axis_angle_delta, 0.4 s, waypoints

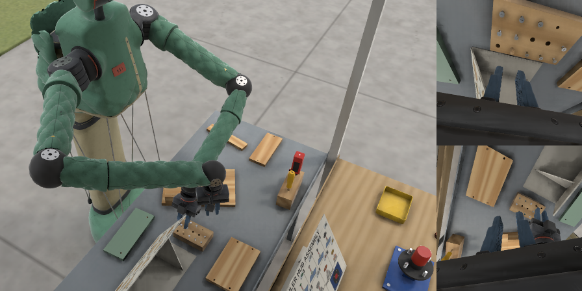R 800 -360 334, 0 0 -100, -78 -62 0, 23. L 646 -335 109, 0 -37 -93, 100 -1 0, 23. Base. Camera 1259 -1173 1612, -34 62 -71, 87 49 2

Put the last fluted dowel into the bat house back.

right position: 0.0 0.3 0.0
left position: 0.0 0.2 -5.6; rotation: -0.94 -0.35 -0.01 0.4
base: 0.0 0.0 0.0
